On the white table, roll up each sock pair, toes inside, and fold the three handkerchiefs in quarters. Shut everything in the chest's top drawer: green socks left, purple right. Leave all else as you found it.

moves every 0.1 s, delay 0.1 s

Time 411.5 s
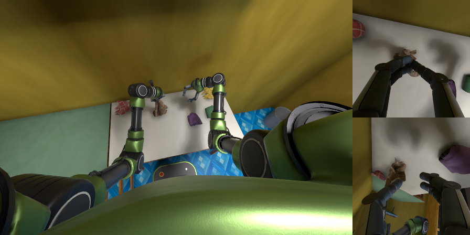C562 R518666380443580482570536439036t500472646i512526646m488526647e556645295 L468657373497591541596491527000t500507645i512493647m488493646e447647267 E489563

R475488491497506506500 L477465489511498500500
R473488490498506506500 L477465489511498500500
R471489489498505506500 L477465489511497500500
R470489489497505506500 L476465488511497500500
R468489489497505506500 L477465488511497500500
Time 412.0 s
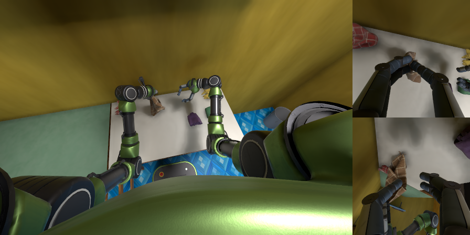C562 R508661377436575483563538432036t500472646i512526646m488526647e553647290 L459643369496584555595487528000t500507645i512493647m488493646e445648262 E489563

R468490489497505506500 L477466488511498500500
R469491489498505506500 L479468489510498500500
R474492490498504505500 L482473491508498501500
R480494492498503504500 L487480493506499501500
R488495495 L492488495504499501500
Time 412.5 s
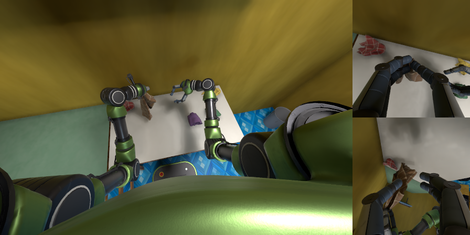C562 R496658373430569485555540427036t500472646i512526646m488526647e551648285 L450630365494575565594483528000t500507645i512493647m488493646e443649260 E489563

L496494497
hold
hold
hold
hold
